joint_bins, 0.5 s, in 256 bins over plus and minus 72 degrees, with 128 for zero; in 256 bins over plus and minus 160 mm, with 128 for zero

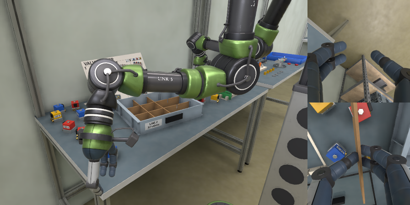R joints 3 9 86 -35 -96 -90, 515 -296 138, 1 9 -100, 13 99 9, 0, tips 0 -7 145, 12 8 146, -12 8 147. L joints 65 -9 108 -36 -81 -115, 172 566 152, 0 0 -100, -64 76 0, 40, tips 0 29 145, 12 -28 146, -12 -28 146. Torso joints 816. Base. Camera -169 730 512, 66 -63 -41, -69 -72 1

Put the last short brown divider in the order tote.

99 136 120 132 109 158 0 128 128 128 128 128 128 128 128 128 128 128 128 128 128 128 80 128 128 128 128 128 128 128 128 128 128 128 128 128
